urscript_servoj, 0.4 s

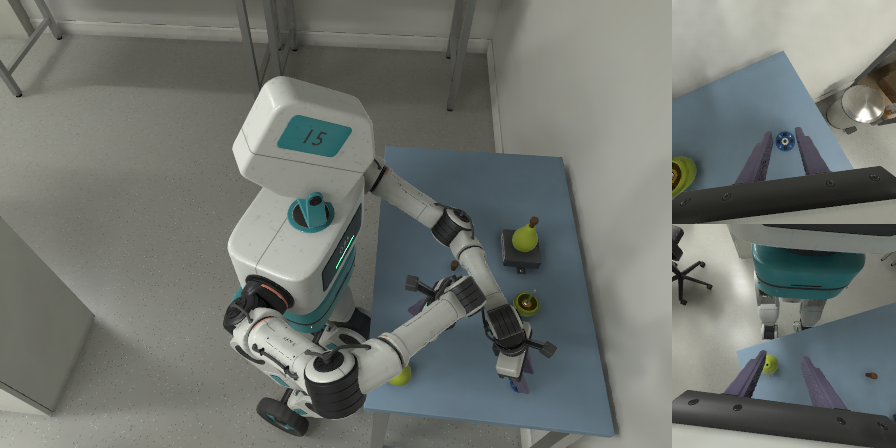R joints 127 21 -115 98 -35 85 -111, 331 -59 209, -38 5 -92, 12 99 1, 64. L joints 69 1 -63 66 -142 89 54, 632 0 51, 42 1 -91, 2 -100 0, 42. Torso joints 305. Base. Camera 422 -556 1294, -27 51 -81, 90 43 -3
servoj([2.2238, 0.3603, -2.0084, 1.7069, -0.6053, 1.4768, -1.9391]) # right
rq_move(127) # right
servoj([1.1991, 0.0218, -1.0971, 1.1480, -2.4767, 1.5558, 0.9471]) # left
rq_move(172) # left
set_torso([0.305])
set_base([0.000, 0.000, 0.0000])

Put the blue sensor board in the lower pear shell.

servoj([1.1813, 0.0259, -1.1066, 1.1423, -2.4846, 1.5310, 0.9480]) # left
set_base([0.000, 0.000, 0.0001])
